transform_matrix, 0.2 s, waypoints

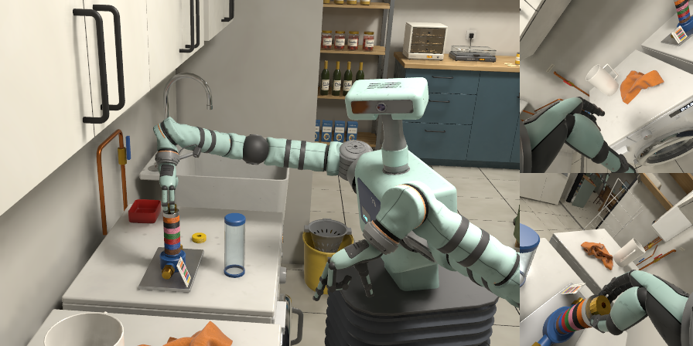R 637 -123 198, -1 0 -100, 18 98 0, 26, tips 12 19 104, 20 58 105, 5 56 105. L 337 449 267, 0 0 -100, -100 0 0, 61, tips 13 10 103, 13 -89 104, 5 -37 63. Base. Camera 641 1286 832, -16 -92 -36, -99 16 2
right matrix: -0.984 0.179 -0.008 0.637 0.179 0.984 -0.003 -0.123 0.007 -0.005 -1.000 0.198; gripper: 0.026; thumb: 0.012 0.019 0.104; index: 0.020 0.058 0.105; middle: 0.005 0.056 0.105
left matrix: -0.002 -1.000 0.000 0.337 -1.000 0.002 0.001 0.449 -0.001 0.000 -1.000 0.267; gripper: 0.061; thumb: 0.013 0.010 0.103; index: 0.013 -0.089 0.104; middle: 0.005 -0.037 0.063
base: 0.000 0.000 0.000

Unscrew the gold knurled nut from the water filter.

right matrix: -0.801 0.599 -0.001 0.637 0.599 0.801 0.000 -0.124 0.001 0.000 -1.000 0.199; gripper: 0.032; thumb: 0.012 0.016 0.104; index: 0.020 0.063 0.105; middle: 0.005 0.060 0.105
left matrix: -0.002 -1.000 0.000 0.336 -1.000 0.002 0.003 0.448 -0.003 0.000 -1.000 0.268; middle: 0.005 -0.037 0.062
base: 0.000 0.000 0.001
